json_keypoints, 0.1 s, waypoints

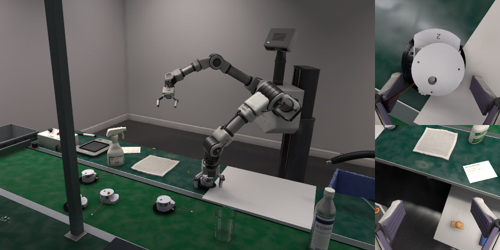R 713 -48 219, 11 74 -66, 99 -14 0, 96. L 524 541 11, 0 -22 -98, -100 -1 0, 96. Camera 715 1667 672, -7 -95 -31, -100 7 3
{"right": {"points": [700.0, -136.9, 298.4, 656.1, -39.4, 218.8, 770.8, -56.2, 219.4]}, "left": {"points": [523.9, 567.9, 127.7, 466.4, 541.0, 10.5, 582.4, 541.8, 10.8]}}

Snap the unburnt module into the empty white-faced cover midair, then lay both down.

{"right": {"points": [700.0, -136.3, 299.1, 656.2, -39.1, 219.2, 770.8, -56.8, 218.9]}, "left": {"points": [525.8, 562.3, 130.5, 467.3, 556.0, 10.9, 583.3, 556.7, 10.4]}}
